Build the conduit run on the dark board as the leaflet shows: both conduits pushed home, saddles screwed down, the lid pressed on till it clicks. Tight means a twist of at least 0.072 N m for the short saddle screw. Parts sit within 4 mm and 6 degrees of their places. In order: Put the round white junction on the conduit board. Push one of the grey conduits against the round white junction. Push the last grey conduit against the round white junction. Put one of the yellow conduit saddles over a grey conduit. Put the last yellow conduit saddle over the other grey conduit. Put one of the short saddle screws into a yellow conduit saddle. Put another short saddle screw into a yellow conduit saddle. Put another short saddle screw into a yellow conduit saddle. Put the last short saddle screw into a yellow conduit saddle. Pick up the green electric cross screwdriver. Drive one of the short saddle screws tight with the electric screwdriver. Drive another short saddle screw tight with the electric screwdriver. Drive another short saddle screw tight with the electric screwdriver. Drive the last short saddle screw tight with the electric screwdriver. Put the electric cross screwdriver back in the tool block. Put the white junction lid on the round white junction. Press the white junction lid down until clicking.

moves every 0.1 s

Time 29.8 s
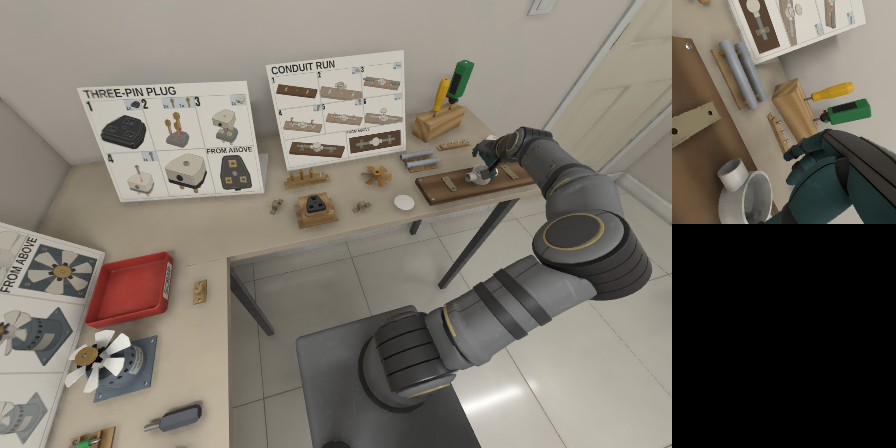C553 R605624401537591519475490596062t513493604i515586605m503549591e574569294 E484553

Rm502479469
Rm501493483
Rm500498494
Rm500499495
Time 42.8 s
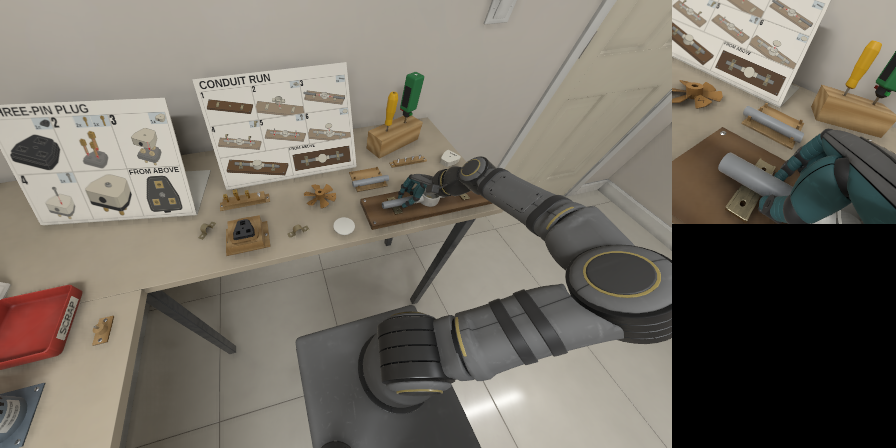C554 R548636368458590490477500597010t514523605i513555606m505538553e581571273 E484553

Rt500497500i500502500
Rt500494500i500506500m500499504
Rt499495500m500500505
Ri499504500m500500505
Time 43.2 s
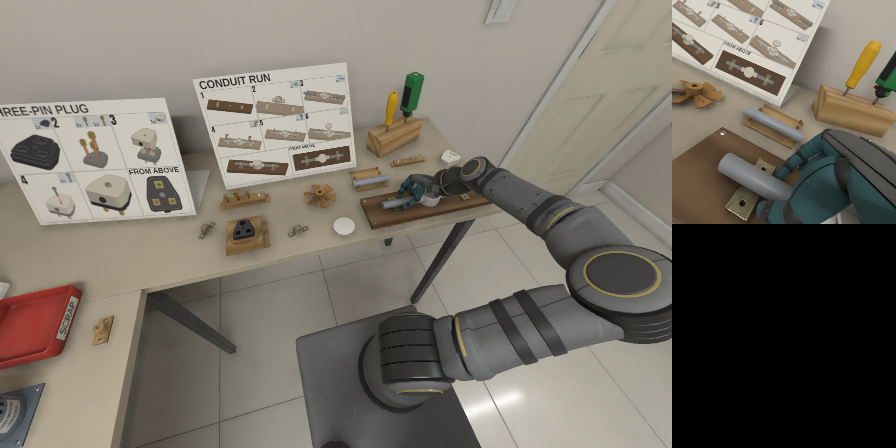C554 R548636368458590490477500597017t514519605i513560606m505537556e581571273 E484553

Rm500500505
Rm500500504
Rm500500502
R501497501m500500502
R504491502
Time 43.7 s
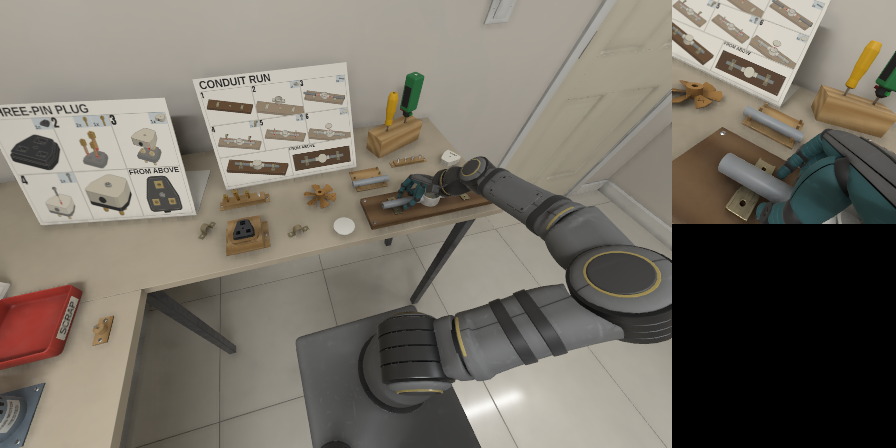C554 R548636368458590490477500597019t513518605i513561606m505537561e581571273 E484553

R509480503
R514469504m500500501
R514468504
R510478503
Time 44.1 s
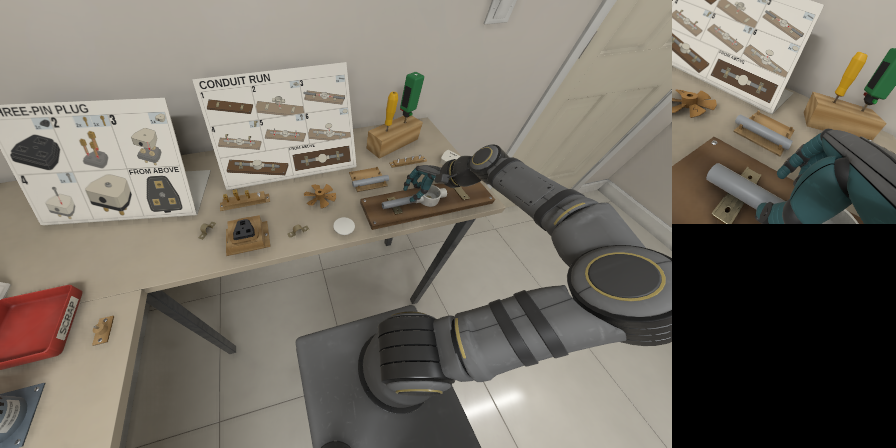C554 R552627369458590490477500597019t513518605i513561606m505537562e580570272 E484553

hold
hold
hold
hold
R487500515
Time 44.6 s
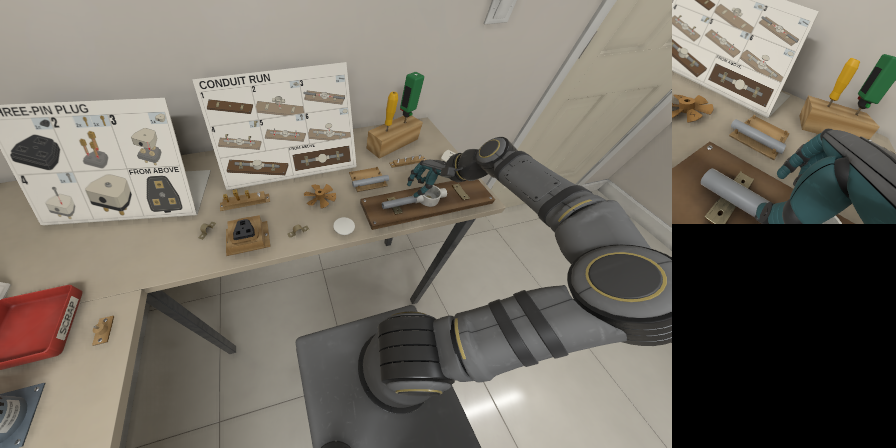C554 R553625369458590490477500597019t513518605i513561606m505537562e580569272 E484553

R475501529501499499500
R465502541501499498500
R463503543501499497500
R465504541
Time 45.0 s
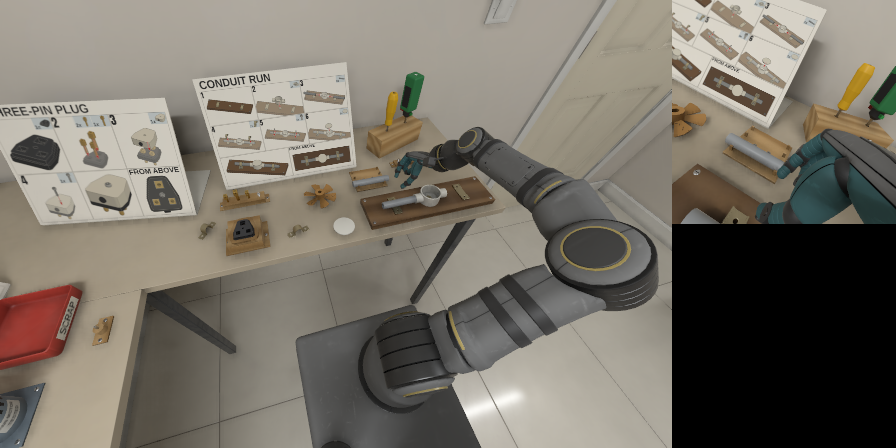C554 R545626380460591490476500597019t513518605i513561606m505537562e577569283 E484553

R467507538501500498500
R470511535
R474514530501500498500
R483511520
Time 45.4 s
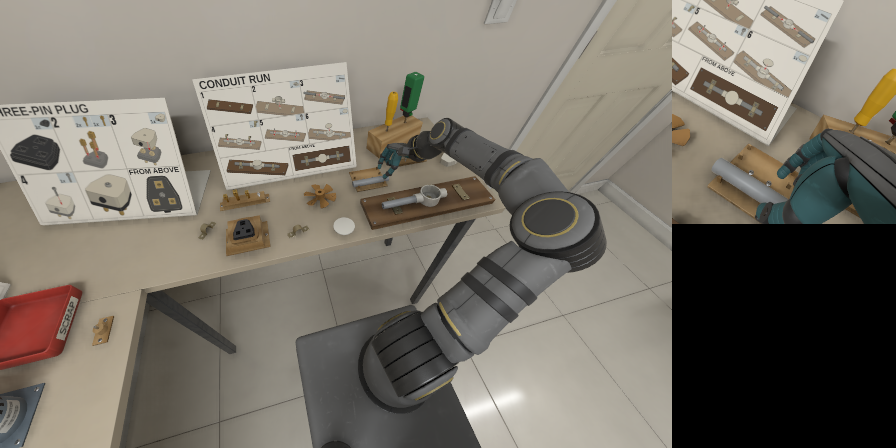C554 R535629392461592490476500597019t513518605i513561606m505537562e573572296 E484553

R491507510
hold
hold
hold
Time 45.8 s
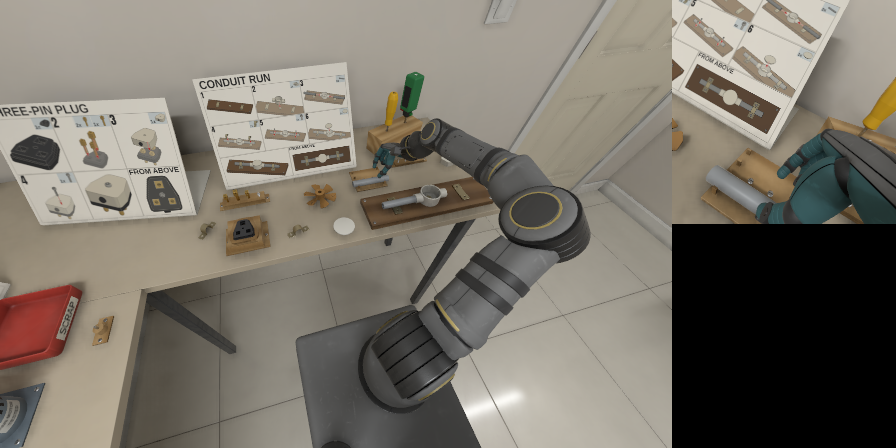C554 R532630394462592490476500597019t513518605i513561606m505537562e572572298 E484553

hold
R497507500
R494514499
R492519499
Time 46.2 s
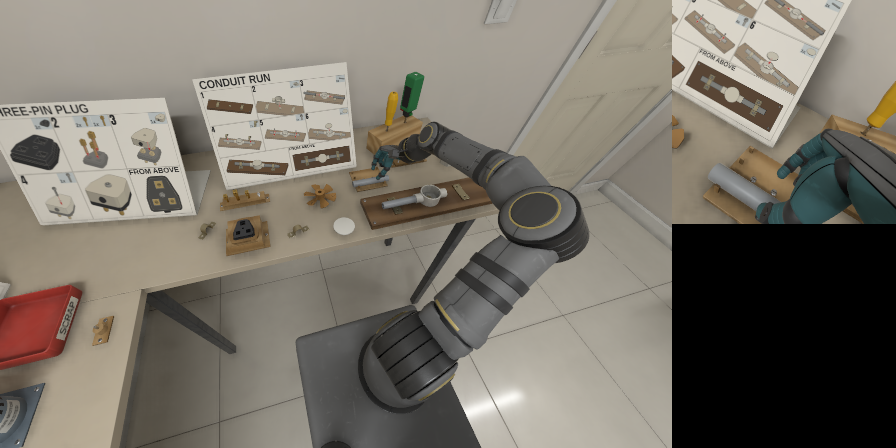C554 R531633394462592491476500597019t513518605i513561606m505537562e572573299 E484553

R492520498
R492518498
R493516498
R495511499
